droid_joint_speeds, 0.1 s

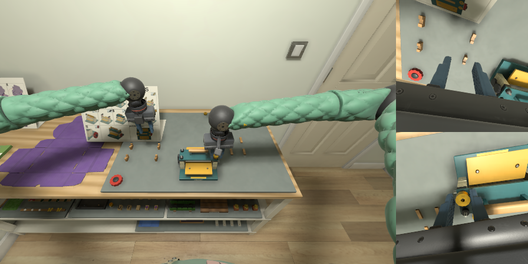R joints 86 41 -101 131 -102 82 -94, 539 -78 129, 0 0 -100, -9 100 0, 28. L joints 80 57 -87 121 83 -88 69, 652 241 170, 0 -1 -100, 8 -100 1, 39. Torso joints 704. Base. Camera 145 2 666, 71 0 -71, 0 -100 0

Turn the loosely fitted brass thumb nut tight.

[0.09, -0.02, -0.11, 0.01, 0.02, -0.08, -2.02, 0.74, 0.00, 0.00, 0.00, 0.00, 0.00, 0.00, 0.00, 0.64, -0.001, 0.000, 0.000, 0.00]
